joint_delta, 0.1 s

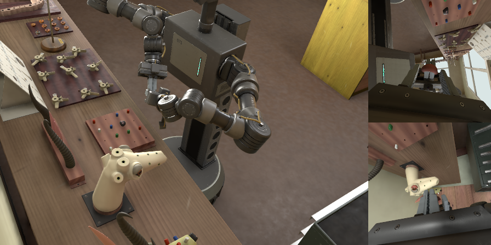R joints 120 7 -87 132 -63 -28 156, 421 96 265, 51 63 -58, -84 51 -18, 3. L joints 95 49 -74 109 -50 53 48, 430 123 285, -38 -81 -44, 78 -54 32, 51. Torso joints 648. Base. Camera 1165 901 1162, -56 -46 -68, -72 68 13

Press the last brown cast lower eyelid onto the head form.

R500500500500500500500497 L498499501503502496503500 B500500500
